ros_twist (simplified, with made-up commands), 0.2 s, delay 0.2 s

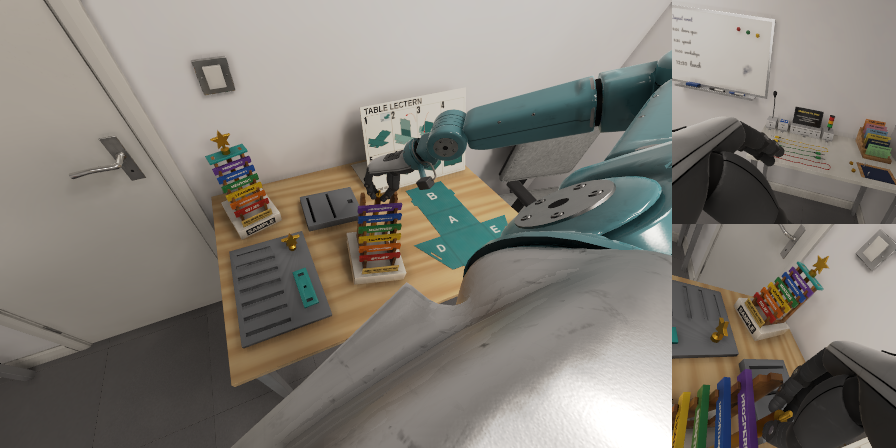R 364 -440 1022, 0 0 -100, 96 27 0, 8, tips 15 36 123, 21 59 125, 4 59 125. L 381 484 1344, 75 14 -64, 15 -99 -4, 96, tips 15 12 123, 21 -106 124, 4 -106 125. Base. Head -42 51. Camera 91 -51 1478, 47 -42 -77, -67 -75 0

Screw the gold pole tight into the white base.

right_twist: {linear: {x: 0.002, y: 0.002, z: -0.001}, angular: {x: 0.00, y: 0.01, z: -1.39}}
right_gripper: {position: 0.000}
right_thumb: {thumb_x: 0.000, thumb_y: 0.000, thumb_z: 0.000}
right_index: {index_x: 0.000, index_y: 0.000, index_z: 0.000}
right_middle: {middle_x: 0.000, middle_y: 0.000, middle_z: 0.000}
left_twist: {linear: {x: 0.000, y: 0.000, z: 0.000}, angular: {x: 0.00, y: 0.00, z: 0.00}}
left_gripper: {position: 0.096}
left_thumb: {thumb_x: 0.000, thumb_y: 0.000, thumb_z: 0.000}
left_index: {index_x: 0.000, index_y: 0.000, index_z: 0.000}
left_middle: {middle_x: 0.000, middle_y: 0.000, middle_z: 0.000}
cmd_vel: {linear: {x: 0.000, y: 0.000}, angular: {z: 0.00}}
head: {pan: 0.00, tilt: 0.00}
